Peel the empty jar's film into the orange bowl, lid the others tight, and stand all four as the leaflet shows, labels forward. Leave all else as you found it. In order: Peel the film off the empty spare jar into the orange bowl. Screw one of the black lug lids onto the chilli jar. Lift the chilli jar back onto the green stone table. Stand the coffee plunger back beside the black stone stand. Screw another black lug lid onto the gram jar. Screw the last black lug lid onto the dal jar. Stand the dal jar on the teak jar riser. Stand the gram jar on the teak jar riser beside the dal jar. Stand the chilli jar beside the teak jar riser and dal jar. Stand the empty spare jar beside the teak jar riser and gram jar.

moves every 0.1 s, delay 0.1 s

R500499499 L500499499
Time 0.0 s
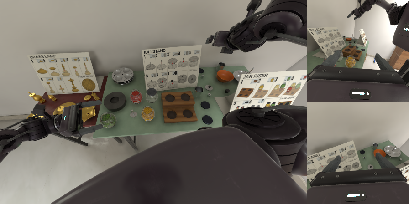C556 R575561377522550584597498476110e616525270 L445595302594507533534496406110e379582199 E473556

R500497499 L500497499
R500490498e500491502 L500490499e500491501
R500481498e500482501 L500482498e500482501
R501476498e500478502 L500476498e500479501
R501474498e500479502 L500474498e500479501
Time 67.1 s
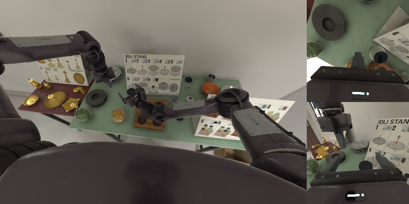C559 R467629357445521581583500556110e575581293 L438633367500600501593500535000e400535310 E512559

E650512
E635511
E612509
E584507
E551504
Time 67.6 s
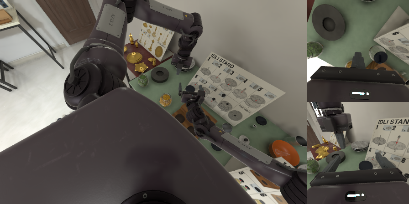C563 R559628347516521596599500483110e593580226 L545633373501600501592500461000e477534358 E556562

hold
hold
hold
hold
hold
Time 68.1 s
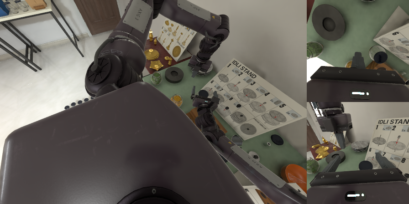C563 R572628338528521594596500471110e591580214 L562632367501600501587500450000e493534360 E563563

hold
hold
hold
hold
hold
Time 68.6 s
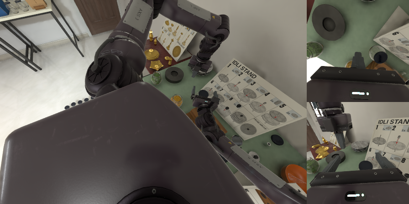C563 R572628338528521594596500471110e591580214 L562632366501600501587500450000e493534360 E563563

hold
hold
hold
hold
hold
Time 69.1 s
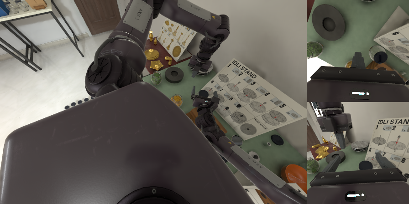C563 R572628338528521594596500471110e591580214 L562632366501600501587500450000e493534360 E563563

hold
hold
hold
hold
hold
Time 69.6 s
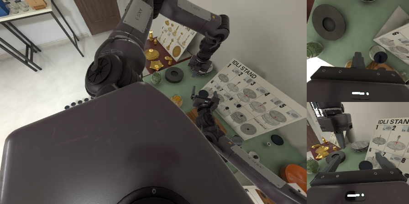C563 R572628338528521594596500471110e591580214 L562632366501600501587500450000e493534360 E563563

hold
hold
hold
hold
hold
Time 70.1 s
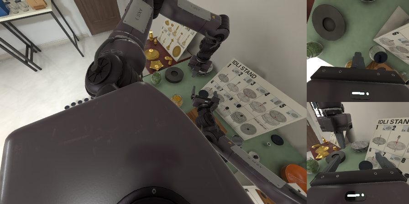C563 R572628338528521594596500471110e591580214 L562632367501600501587500450000e493534360 E563563

hold
hold
hold
hold
hold
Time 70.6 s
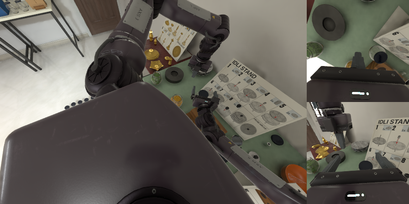C563 R572628338528521594596500471110e591580214 L562632366501600501587500450000e493534360 E563563

hold
hold
hold
hold
hold
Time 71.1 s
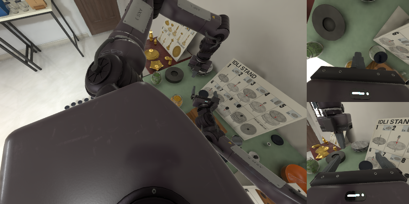C563 R572628338528521594596500471110e591580214 L562632366501600501587500450000e493534360 E563563

hold
hold
hold
hold
hold
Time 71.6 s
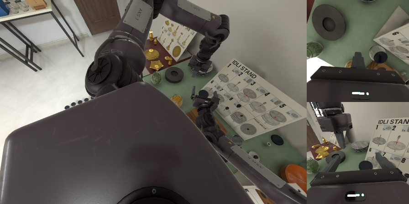C563 R572628338528521594596500471110e591580214 L562632366501600501587500450000e493534360 E563563

hold
hold
hold
hold
hold
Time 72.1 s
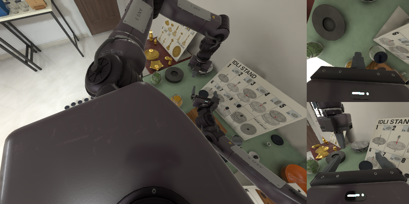C563 R572628338528521594596500471110e591580214 L562632366501600501587500450000e493534360 E563563

hold
hold
hold
hold
hold
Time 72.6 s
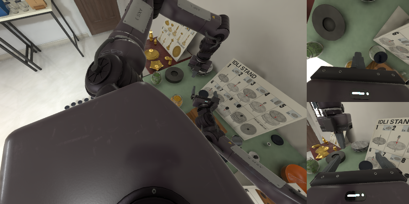C563 R572628338528521594596500471110e591580214 L562632366501600501587500450000e493534360 E563563

hold
hold
hold
hold
hold
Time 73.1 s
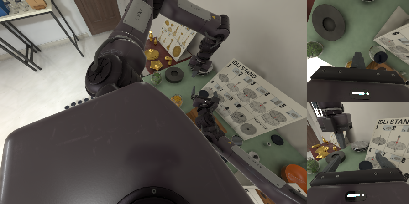C563 R572628338528521594596500471110e591580214 L562632366501600501587500450000e493534360 E563563

hold
hold
hold
hold
hold
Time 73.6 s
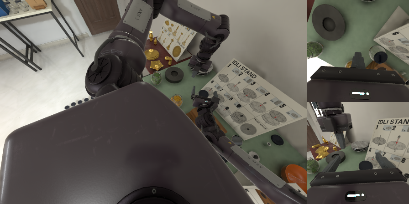C563 R572628338528521594596500471110e591580214 L562632366501600501587500450000e493534360 E563563

hold
hold
hold
hold
hold
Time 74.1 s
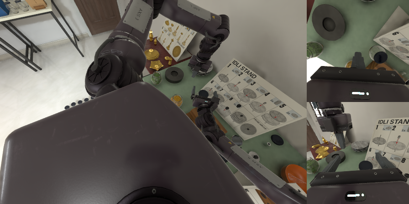C563 R572628338528521594596500471110e591580214 L562632366501600501587500450000e493534360 E563563

hold
hold
hold
hold
hold
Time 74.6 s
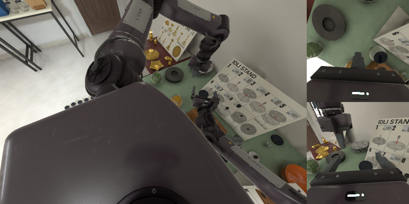C563 R572628338528521594596500471110e591580214 L562632366501600501587500450000e493534360 E563563

hold
hold
hold
hold
hold
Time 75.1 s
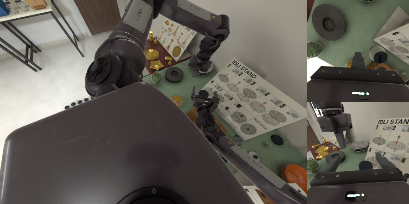C563 R572628338528521594596500471110e591580214 L562632366501600501587500450000e493534360 E563563

hold
hold
hold
hold
hold
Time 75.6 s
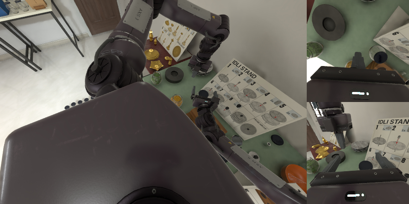C563 R572628338528521594596500471110e591580214 L562632366501600501587500450000e493534360 E563563

hold
hold
hold
hold
hold
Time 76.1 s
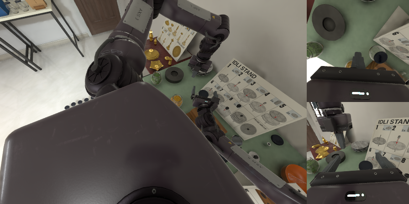C563 R572628338528521594596500471110e591580214 L562632366501600501587500450000e493534360 E563563

hold
hold
hold
hold
hold
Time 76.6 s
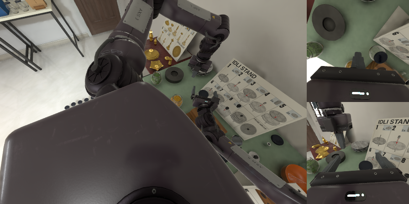C563 R572628338528521594596500471110e591580214 L562632366501600501587500450000e493534360 E563563

hold
hold
hold
hold
hold
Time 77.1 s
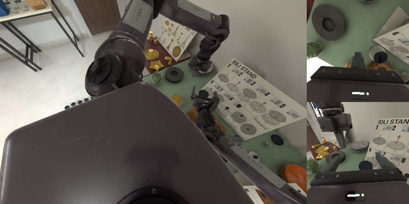C563 R572628338528521594596500471110e591580214 L562632366501600501587500450000e493534360 E563563

hold
hold
hold
hold
hold
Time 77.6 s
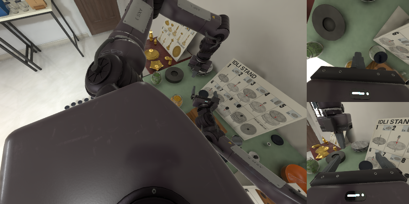C563 R572628338528521594596500471110e591580214 L562632366501600501587500450000e493534360 E563563

hold
hold
hold
hold
hold
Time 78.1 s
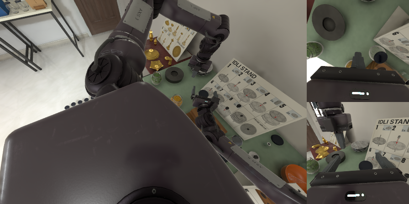C563 R572628338528521594596500471110e591580214 L562632366501600501587500450000e493534360 E563563

hold
hold
hold
R480500493496498499500
R460501486490495499500
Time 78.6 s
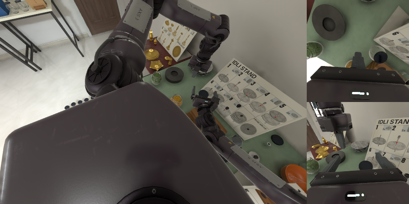C563 R571628338528522593596499471110e591580214 L562632366501600501587500450000e493534360 E563563

R450503483484490498500
R447504482480486498500
R445504481478484498500
R445504480479482498500
R445504479480480500500
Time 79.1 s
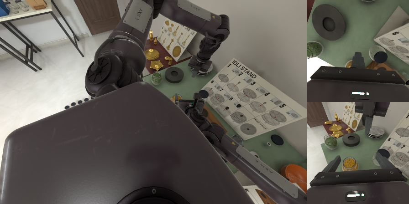C563 R543630329509551585599490496110e592578213 L562632367501600501587500450000e493534360 E563563

R444504479481479501500
R444503478483478502500
R445503478485478503500
R451502481489484503500
R461500485493490502500
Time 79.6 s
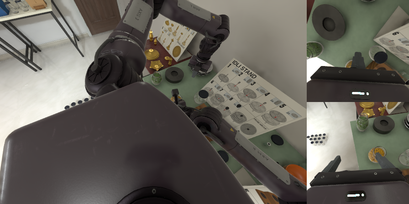C563 R513632317477574563593497538110e587579222 L562632367501600501587500450000e493534360 E563563

R477499490
hold
R499500498
hold
hold
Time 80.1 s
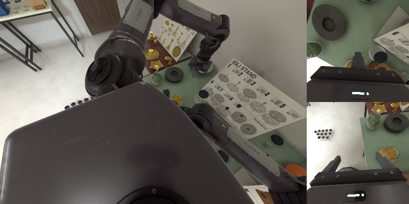C563 R505632314473577558590499543110e584579227 L562632366501600501587500450000e493534360 E563563

hold
R499500499
R500501499
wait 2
R499499499
hold
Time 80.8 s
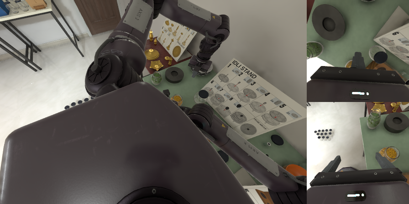C563 R505633314473577558590500543110e584579227 L562632366501600501587500450000e493534360 E563563

R499502499500495497500
R499507499499487491500
R498509500498481487500
R498508500498476484500
R499508498498474484500
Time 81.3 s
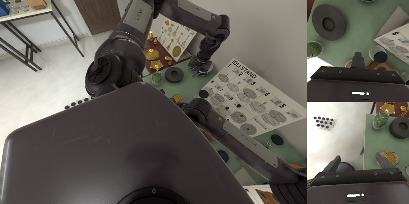C563 R504636315472582550577488562110e583575232 L562632367501600501587500450000e493534360 E563563

R499507498498473485500
R499507498498475487500
R499509499498478489500
R499507499499484493500
hold
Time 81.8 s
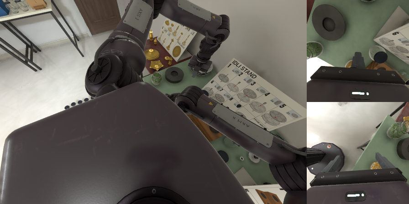C563 R504640315474590536539476589110e577564242 L562632366501600501587500450000e493534360 E563563

hold
R500499499500500500500
hold
L499499499
B499501500
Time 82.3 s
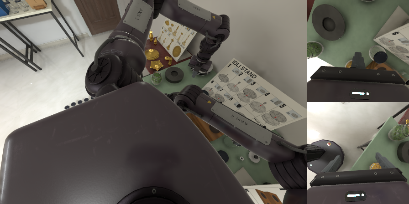C563 R504641315474591533533476591110e577563243 L562632366501600501587500450000e493534360 E563563

B494502500
B488505500
B481508501
B475510501
B469512501
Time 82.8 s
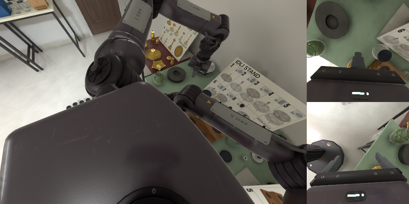C563 R503641315474591533533476591110e577563243 L561633366501600501587500450000e493534360 E563563

B463515501
B458517501
B454519500
B450521501
B446522501
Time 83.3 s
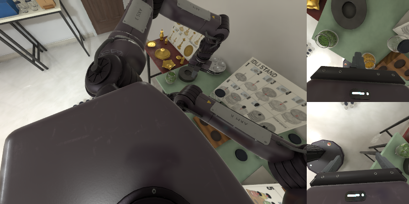C563 R503641315474591533533476591110e579563244 L562632366501600501587500450000e495534360 E563563

B443523501
B439525501
B437525502
B436525502
B435526502
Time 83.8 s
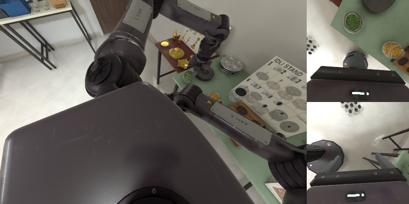C563 R504641315474591533533476591110e580563243 L562632366501600501587500450000e497534360 E563563

B435527501
B436527501
B437526501
B438525501
B440524501
